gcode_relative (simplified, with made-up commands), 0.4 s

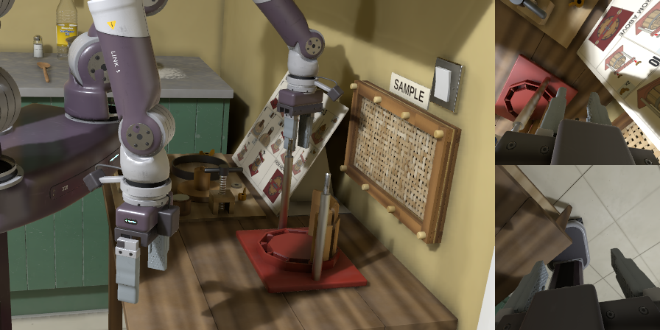R 312 -158 142, 0 0 -100, 0 -100 0, 94. L 413 452 190, 1 -1 -100, 56 83 0, 33. Base. Camera 653 -962 624, -23 92 -33, 96 26 7

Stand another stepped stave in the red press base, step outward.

T2 G91 G1 X-93.5 Y58.1 Z-6.7 A-0.1 B0.5 C-7.8 S32.8
